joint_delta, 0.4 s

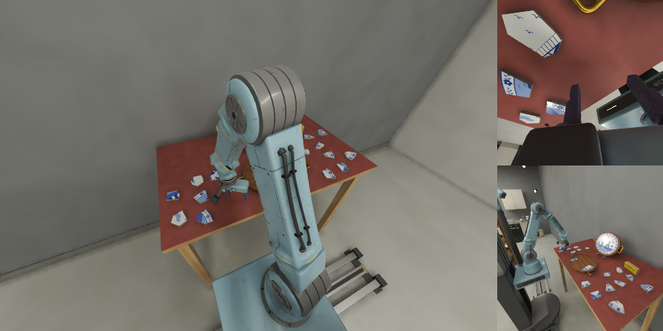R joints -12 20 -3 130 -8 35 35, 425 60 60, 0 -1 -100, -58 -82 1, 63. Torso joints 474. Base. Camera 15 152 626, 66 -29 -69, -40 -92 0

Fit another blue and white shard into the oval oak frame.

R415522601479429506378500
